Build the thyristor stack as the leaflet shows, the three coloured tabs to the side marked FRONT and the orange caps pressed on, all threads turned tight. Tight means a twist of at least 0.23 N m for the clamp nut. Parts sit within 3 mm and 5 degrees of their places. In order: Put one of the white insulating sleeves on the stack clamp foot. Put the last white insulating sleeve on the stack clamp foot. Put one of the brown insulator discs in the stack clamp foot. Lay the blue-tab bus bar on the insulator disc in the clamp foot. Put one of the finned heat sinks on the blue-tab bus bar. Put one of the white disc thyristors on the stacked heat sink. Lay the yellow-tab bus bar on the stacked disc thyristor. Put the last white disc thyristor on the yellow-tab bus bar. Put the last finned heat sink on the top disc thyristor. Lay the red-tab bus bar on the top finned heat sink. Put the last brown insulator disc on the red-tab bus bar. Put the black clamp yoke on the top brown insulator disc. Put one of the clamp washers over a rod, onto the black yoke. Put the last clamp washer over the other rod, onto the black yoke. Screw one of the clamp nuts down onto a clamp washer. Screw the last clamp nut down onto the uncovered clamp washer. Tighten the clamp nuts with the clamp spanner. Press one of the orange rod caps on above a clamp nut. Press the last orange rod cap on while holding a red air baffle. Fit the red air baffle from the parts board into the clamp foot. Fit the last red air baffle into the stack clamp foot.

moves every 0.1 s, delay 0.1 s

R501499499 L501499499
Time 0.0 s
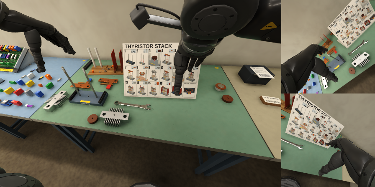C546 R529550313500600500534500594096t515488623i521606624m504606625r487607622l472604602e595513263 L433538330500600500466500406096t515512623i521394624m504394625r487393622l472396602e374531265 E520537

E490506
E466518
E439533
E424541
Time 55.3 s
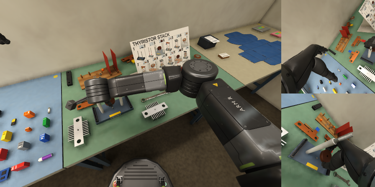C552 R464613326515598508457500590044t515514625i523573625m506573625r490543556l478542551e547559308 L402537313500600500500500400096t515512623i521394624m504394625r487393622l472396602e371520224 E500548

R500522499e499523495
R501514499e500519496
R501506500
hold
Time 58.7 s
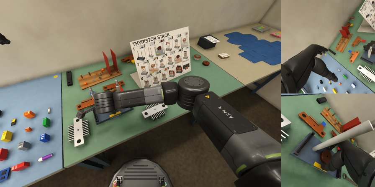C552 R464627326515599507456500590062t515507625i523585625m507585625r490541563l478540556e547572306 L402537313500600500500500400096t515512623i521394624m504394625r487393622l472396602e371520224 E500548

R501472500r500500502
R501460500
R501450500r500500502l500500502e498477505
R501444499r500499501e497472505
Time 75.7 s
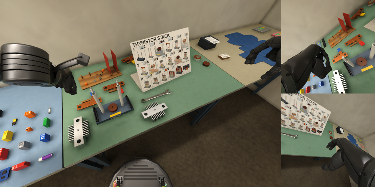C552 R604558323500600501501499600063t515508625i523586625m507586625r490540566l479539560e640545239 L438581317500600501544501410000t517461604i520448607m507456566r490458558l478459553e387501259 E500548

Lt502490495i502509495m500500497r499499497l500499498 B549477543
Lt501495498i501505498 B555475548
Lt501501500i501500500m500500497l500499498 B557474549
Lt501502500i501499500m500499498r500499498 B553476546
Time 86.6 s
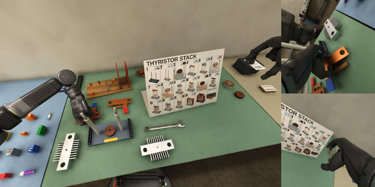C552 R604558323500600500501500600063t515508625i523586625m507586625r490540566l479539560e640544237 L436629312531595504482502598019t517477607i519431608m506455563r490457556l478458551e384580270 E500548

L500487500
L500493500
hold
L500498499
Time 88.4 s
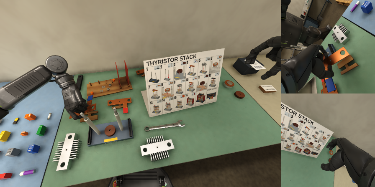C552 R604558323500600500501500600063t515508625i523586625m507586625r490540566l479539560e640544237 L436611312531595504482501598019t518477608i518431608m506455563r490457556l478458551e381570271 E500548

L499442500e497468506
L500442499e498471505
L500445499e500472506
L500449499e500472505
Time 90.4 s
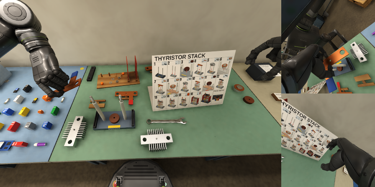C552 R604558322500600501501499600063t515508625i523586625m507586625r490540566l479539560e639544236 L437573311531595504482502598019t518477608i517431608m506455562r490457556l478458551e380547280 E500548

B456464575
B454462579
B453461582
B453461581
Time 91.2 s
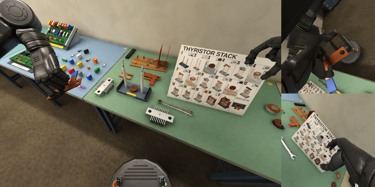C552 R604558323500600501501499600063t515508625i523586625m507586625r490540566l479539560e639544237 L436573312531595504482501598019t518477608i517431608m506455562r490457556l478458551e380547282 E500548

B466473558
B471477549
B478483537
B484488527
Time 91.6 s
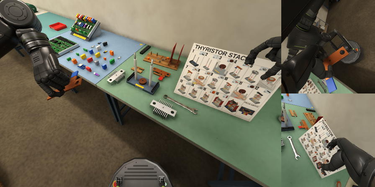C552 R604558323500600501500499600063t515508625i523586625m507586625r490540566l479539560e639544238 L436573312531595504482501598019t518477608i517431608m506455562r490457556l478458551e379547276 E500548

B491493515
hold
Lt499482492
hold
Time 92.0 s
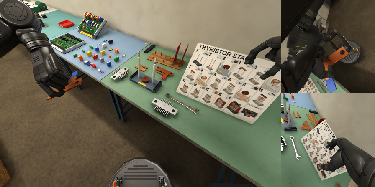C552 R604559323500600501500499600063t515508625i523586625m507586625r490540566l479539560e639544238 L436573312531595504482501598019t518477608i517431608m506455562r490457556l478458551e379547276 E500548

hold
hold
hold
L507498506499494500500
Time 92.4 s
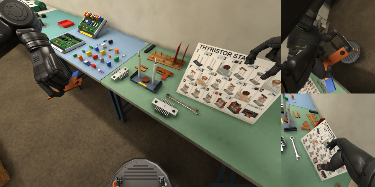C552 R604559323500600500500500600063t515508625i523586625m507586625r490540566l479539560e640544237 L436573312531595504482502598019t516477608i517431608m506455562r490457556l478458551e380547276 E500548

L514499513498487501500
L520499519497481501500
L522499520497480501500
L523499521497479501500
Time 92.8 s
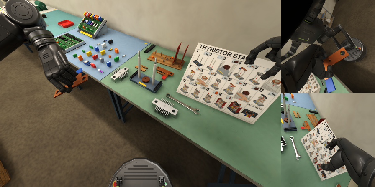C552 R604559323500600500501500600063t515508625i523586625m507586625r490540566l479539560e640544237 L442573317529596506465504594019t516477608i517431608m506455562r490457556l478458551e382547278 E500548

L522499521497479502500
L522498521497479502500
L522498520498479501500e507495508
L523498521498479501500
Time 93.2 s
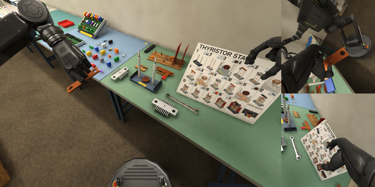C552 R604559323500600500501500600063t515508625i523586625m507586625r490540566l479539560e640544237 L450573325524597509441507581019t516477608i517431608m506455562r490457556l478458551e385547283 E500548

L523499521498479501500
L523498521497479501500
L522498521497479501500
L522498521497479501500
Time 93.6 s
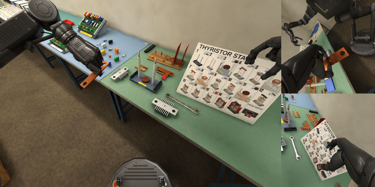C552 R604558323500600500501500600063t515508625i523586625m507586625r490540566l479539560e640544237 L459573334520597511421509561019t516477608i517431608m506455562r490457556l478458551e389546286 E500548

L522499520498479501500
L523499521498479501500e510493509
L522498520498479501500
L523498521497479501500
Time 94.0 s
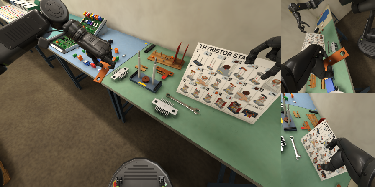C552 R604558323500600500501500600063t515508625i523586625m507586625r490540566l479539560e640544237 L468573342515598512407509537019t516477608i517431608m506455562r490457556l478458551e392544290 E500548

L522498521497478501500
L523498521497479501500
L522498521498479501500
L523498521498479501500
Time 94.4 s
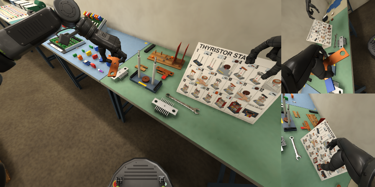C552 R604558323500600500501500600063t515508625i523586625m507586625r490540566l479539560e640544237 L478573352509599511401509505019t516477608i517431608m506455562r490457556l478458551e399541295 E500548

L522498521497479501500e517486509
L522498521497479502500e520484510
L522497521498479502500
L522499520498479502500
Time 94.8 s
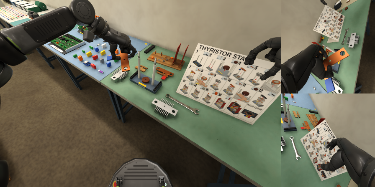C552 R604559323500600500500500600063t515508625i523586625m507586625r490540566l479539560e640545237 L485574359505599509402506481019t516477608i517431608m506455562r490457556l478458551e404538298 E500548

L522498521497479501500
L521498521497479501500
L522498521497479501500
L522498521498479501500
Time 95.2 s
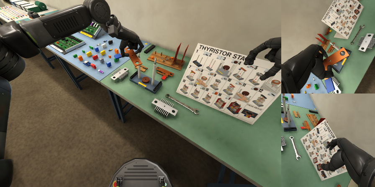C552 R604559323500600500501500600063t515508625i523586625m507586625r490540566l479539560e639544237 L495574369501600505413503452019t516477608i517431608m506455562r490457556l478458551e416533303 E500548

L522498521497479501500e535485509
L522498522497478501500
L522498522497479501500
L520502520498480502500
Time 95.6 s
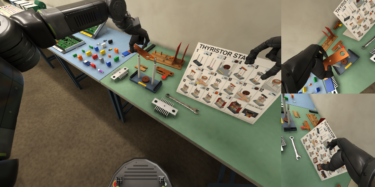C552 R604558323500600500501500600063t515508625i523586625m507586625r490540566l479539560e639544237 L503573376499600501427499432019t516477608i517431608m506455562r490457556l478458551e426529305 E500548

L517506517498483502500
L511509510499488501500
L505510505
hold
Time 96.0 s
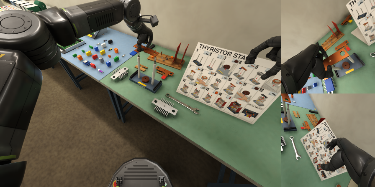C552 R603558323500600500501500600063t515508625i523586625m507586625r490540566l479539560e639544237 L509577382497600497442496418019t516477608i517431608m506455562r490457556l478458551e440529307 E500548

L499502499
hold
hold
hold
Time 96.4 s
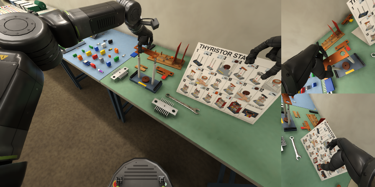C552 R603558323500600500500500600063t515508625i523586625m507586625r490540566l479539560e639544237 L509578382497600498442496418019t516477608i517431608m506455562r490457556l478458551e440529308 E500548

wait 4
L498497498
hold
hold
hold
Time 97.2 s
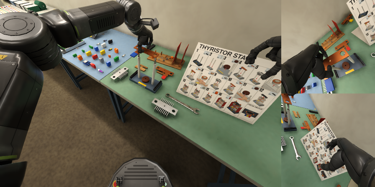C552 R603558323500600500500500600063t515508625i523586625m507586625r490540566l479539560e639544237 L509578382497600498442497418019t516477608i517431608m506455562r490457556l478458551e440529308 E500548

L500503498498499498500
L502507497497499496500
L501511497
L500511498500500499500
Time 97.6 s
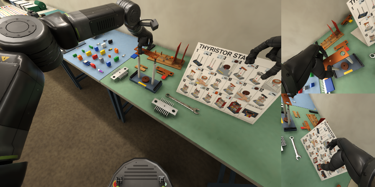C552 R603558323500600500501500600063t515508625i523586625m507586625r490540566l479539560e639544237 L510580381501600495443496418019t516477608i517431608m506455562r490457556l478458551e439531308 E500548

L499509498503500504500
L500506498506500508500
L501503498508500511500
L501503497508500512500e512488498
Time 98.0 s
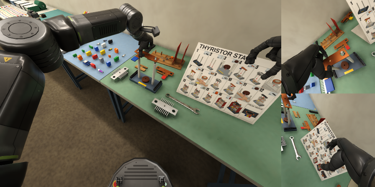C552 R603558323500600500500500600063t515508625i523586625m507586625r490540566l479539560e639544237 L509584381492600501443497418019t516477608i517431608m506455562r490457556l478458551e440530308 E500548

L501503498507500510500
L501502499506500508500
L500504501
L501504500
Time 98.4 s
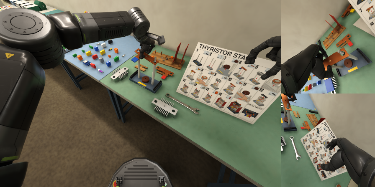C552 R603558323500600500501500600063t515508625i523586625m507586625r490540566l479539560e639544237 L509586381482598509444497417019t516477608i517431608m506455562r490457556l478458551e443528307 E500548

L500506500
L499507499
L498507499
L498507499t502482492
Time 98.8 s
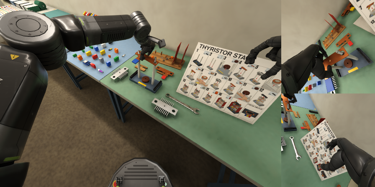C552 R603558323500600500500500600063t515508625i523586625m507586625r490540566l479539560e639544237 L510589382481598509444497418019t516477608i517431608m506455562r490457556l478458551e444529308 E500548

L499503499
hold
hold
hold
